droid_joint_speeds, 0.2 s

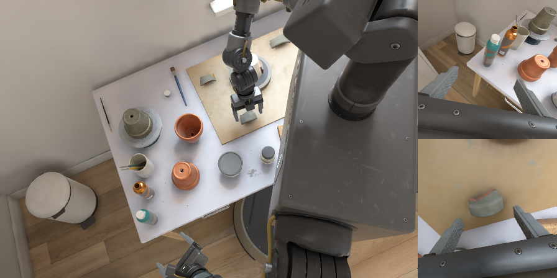R joints 53 44 -123 103 -29 -24 14, 255 -276 54, -11 19 -98, -86 -51 0, 89. L joints 12 64 -79 122 29 -30 -136, 383 285 213, 71 -34 -61, -43 -91 0, 100. Torso joints 946. Base. Camera 161 253 1212, 18 -32 -93, -97 -23 -11

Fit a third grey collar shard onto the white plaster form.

[-0.18, -0.16, 0.02, -0.31, 0.10, 0.02, -0.07, 0.19, 0.00, 0.00, 0.00, 0.00, 0.01, 0.00, -0.01, 0.09, 0.001, 0.000, 0.000, 0.00]
